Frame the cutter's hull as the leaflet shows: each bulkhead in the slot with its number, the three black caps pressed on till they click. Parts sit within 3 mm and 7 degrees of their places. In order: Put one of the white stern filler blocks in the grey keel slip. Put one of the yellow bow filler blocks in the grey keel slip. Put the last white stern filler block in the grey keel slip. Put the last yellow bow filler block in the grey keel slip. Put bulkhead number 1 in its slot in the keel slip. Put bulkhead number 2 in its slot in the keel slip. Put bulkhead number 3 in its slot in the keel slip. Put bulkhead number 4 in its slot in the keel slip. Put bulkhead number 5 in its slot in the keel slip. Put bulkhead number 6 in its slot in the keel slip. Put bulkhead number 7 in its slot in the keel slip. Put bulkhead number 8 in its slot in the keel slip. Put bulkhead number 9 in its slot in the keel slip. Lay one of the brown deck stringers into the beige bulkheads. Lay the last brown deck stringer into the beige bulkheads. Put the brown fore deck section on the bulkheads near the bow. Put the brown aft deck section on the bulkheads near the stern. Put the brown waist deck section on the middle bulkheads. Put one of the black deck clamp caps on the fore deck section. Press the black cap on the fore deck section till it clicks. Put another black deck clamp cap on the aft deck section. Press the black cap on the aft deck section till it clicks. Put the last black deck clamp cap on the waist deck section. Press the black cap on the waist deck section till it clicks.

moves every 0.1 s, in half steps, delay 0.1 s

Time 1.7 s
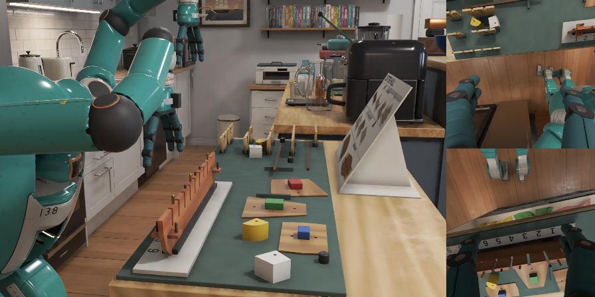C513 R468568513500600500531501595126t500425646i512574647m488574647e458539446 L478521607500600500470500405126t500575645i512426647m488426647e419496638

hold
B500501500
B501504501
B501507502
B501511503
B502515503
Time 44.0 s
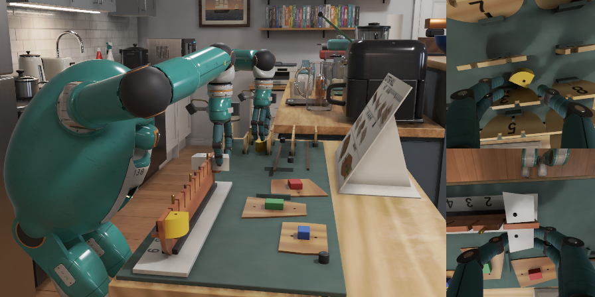C513 R500577538500600500516500599033t500475645i512526646m488526646e468529472 L534583642499600500536500593055t500537645i512465647m488465647e498529707

Rt500509497i500493498m500493498 L501510499501500499500
Rt500503499i500497499m500498499 L501518499t500497500i500503500m500503500
Rt500499500i500501500m500501500 L500526500500500497500i500503499m500503499
Rt500498500i500502500m500502500 L500530500t500497500i500504500m500504500
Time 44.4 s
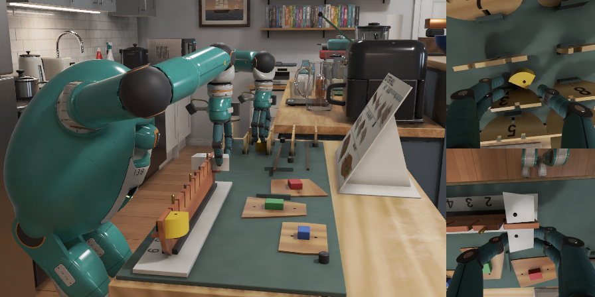C513 R500577538500600500516500599034t500475645i512526646m488526646e468529472 L534585642500600501536499593054t500536645i512465647m488465647e498529707

Rt500497500i500503500m500503500 L500528500t500498500
R499498499t500496500i500504500m500504500 L500520500t500494499i500505499m500505499
R499484499t500492500i500507500m500506500 Lt500493500i500507500m500507500
R500468497t500495500i500504500m500503500 Lt500498500i500501500m500501500
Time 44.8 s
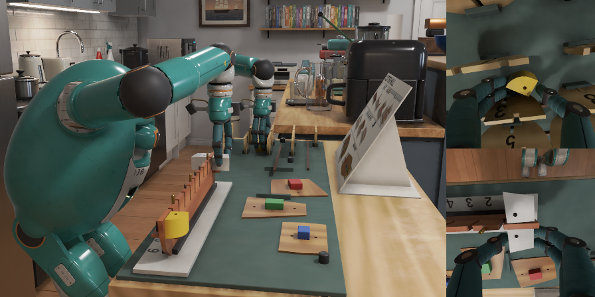C513 R500577538500600500516500599040t500471645i512529646m488529646e468529472 L534591642501600501536499593047t500533645i512469647m488469647e498531708

R500450477i500503500m500502500 L500500500t500496500i500503500m500503500
R502440451t500501500i500500501 Li500503500m500503500
R503454425t500504500i500497500m500497500e441476471 Lt500495500i500505500m500505500
R503472405t500503500 Lt500496500i500505500m500505500
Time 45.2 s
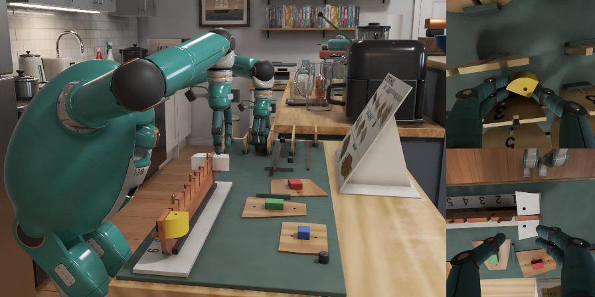C513 R500567532500600500516500599049t500467645i512533646m488532646e464525470 L534591642501600500536499593037t500528645i512473646m488473646e498532708

R505480395i500498500m500498500 Lt500499500i500501500m500501500
R505484395t500506499i500495499m500496499 Lt500496499i500504499m500502499
R506484400t500501500i500499500m500500501 Lt500492498i500507498m500504499
R506484405t500504500i500497500m500497500 L500498500t500489497i500509498m500506498
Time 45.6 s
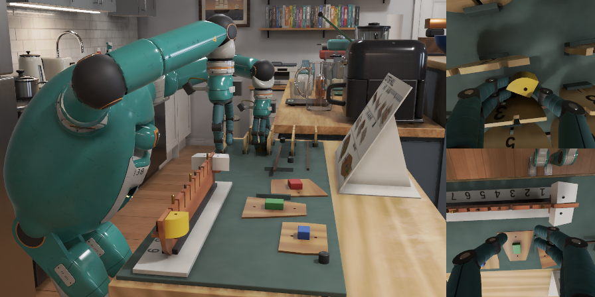C513 R501562511500600500516500599042t500470645i512530646m488530646e448523463 L534591642501600500536499593034t500526645i512474647m488477646e498531708

R503488428t500501501i500498501m500498501 L500484500
R502492453t500502500i500498500m500498500 L500466500t500490497i500511497m500505499
R500496477t500506499i500495499m500495499 L500440500i500513497
Rt500501500i500498500m500498500 L497422494m500503500
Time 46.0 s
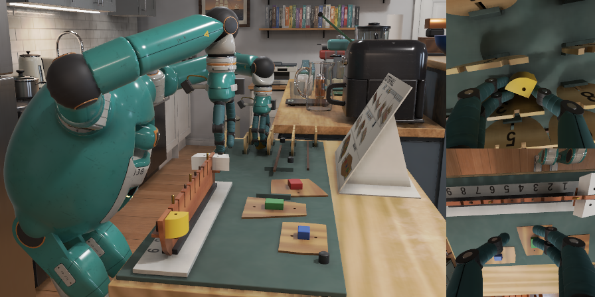C513 R501559495500600500516500599037t500473645i512527647m488527647e439523460 L534588642501600500536499593028t500523645i512473647m488482645e498530708

Rt500499500m500499500 L489428469
L483448439501498501500
L477476416501496501500
L475496408
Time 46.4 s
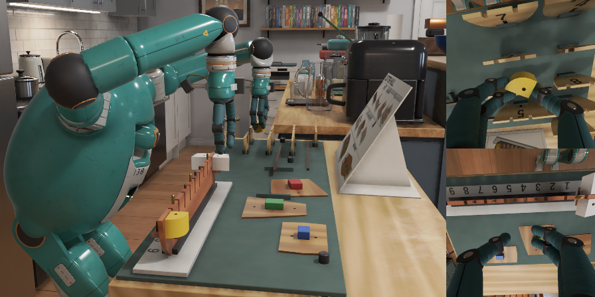C513 R501559494500600500516500599034t500474645i512525647m488525646e439523460 L532573635501600501535499594027t500523645i512474647m488485645e501526702

L472510405499498501500e544494430
L472516405499496501500e542500426
L472522405e541508422
L475526405e537510420
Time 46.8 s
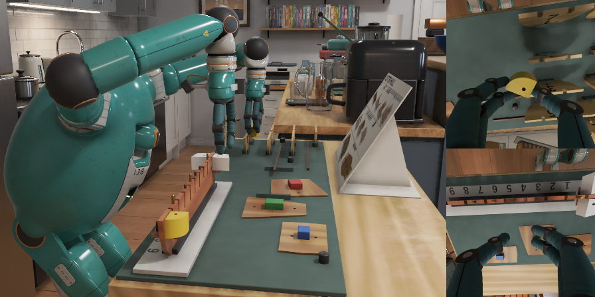C513 R501559494500600500516500599035t500473645i512525647m488525646e439523460 L526574614501600501533499595027t500523645i512474647m488485645e511525687

L475528405499496499500e531510417
L473530406i500514496m500501500e526508417
L475530410499498501500e520510417
L477530419499498501500
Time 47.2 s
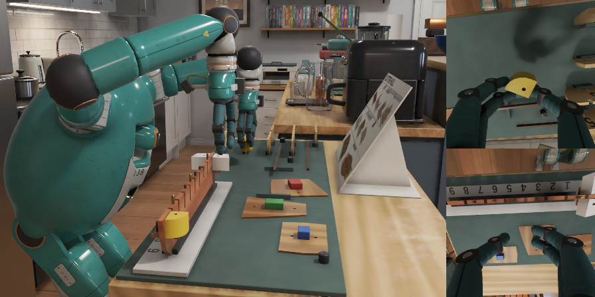C513 R501559494500600500516500599035t500473645i512525647m488525646e439523460 L520580593501600501531499595027t500523645i512474647m488485645e518527668

L484536446
L492538472
L497534491
L500524500
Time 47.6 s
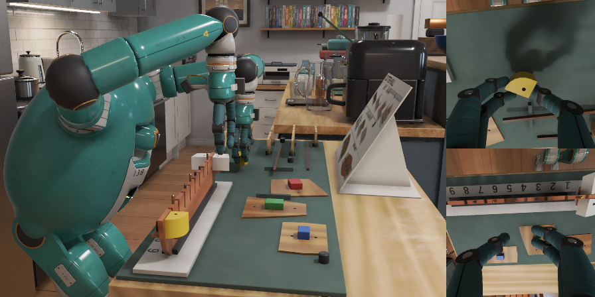C513 R501559494500600500516500599035t500473645i512525647m488525646e439523460 L516588581500600501530499595026t500523645i512474647m488486644e520531656

L499512501
hold
L500500500
hold
Lt500493498i500511497
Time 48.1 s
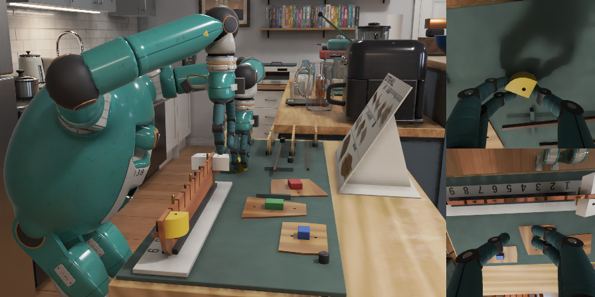C513 R501559494500600500516500599035t500473645i512525647m488525646e439523460 L516591581500600500530500595026t500523645i512474647m488486644e521533656

Lt500498499i500504499
Lt500501500i500499500m500499500
Lt500502500i500498500m500498500
Lt500503500i500497500m500496500
Lt500504500i500496500m500495500
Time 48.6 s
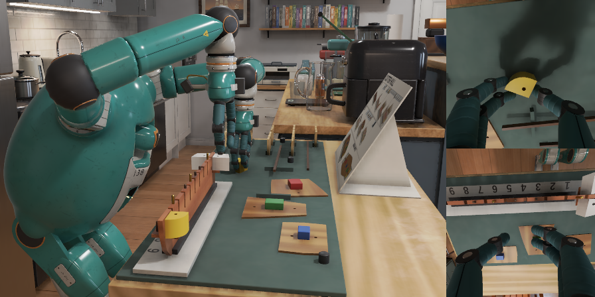C513 R501559494500600500516500599035t500473645i512525647m488525646e439523460 L516591581500600500530500595030t500525645i512472647m488485644e521533656

Lt500509500i500492499m500485501
Lt500507501i500496500m500485502
hold
Li500501500m500493501
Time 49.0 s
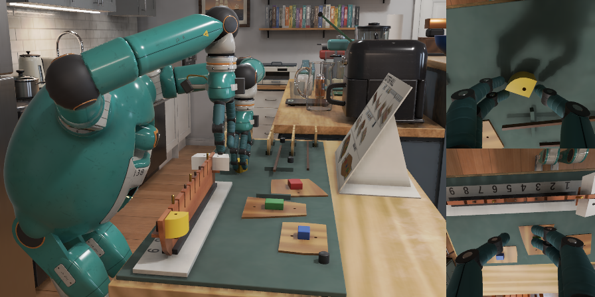C513 R501559494500600500516500599035t500473645i512525647m488525646e439523460 L516591581500600500530500595047t500533645i512466647m488472646e521533656

Lt500501500
hold
R501500501500502500500
R503502514500510500500
R504504533500520500500t500499500i500501500m500501500e515496505 L500498500
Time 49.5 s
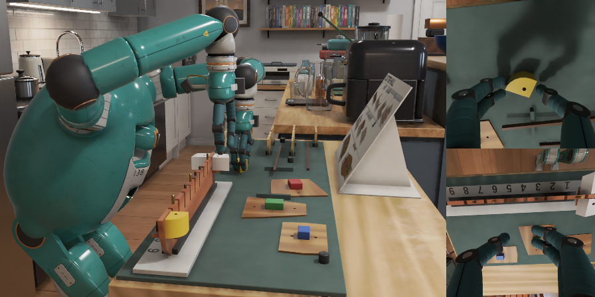C513 R501559494500600500516500599035t500473645i512525647m488525646e439523460 L516591581500600500530500595050t500534646i512467647m488468646e521533656

R507508560500538500500e534498509 L501486501500502500500
R511512584501556501500t500498500i500502500m500502500e551498515 L500472506500508500500t500503500i500497500m500496500
R512514599501566501500e569500525 L501464521500530500500
R512514602500568500500t500498500i500502500m500502500 L502462537500556500500t500504500i500496500m500496500
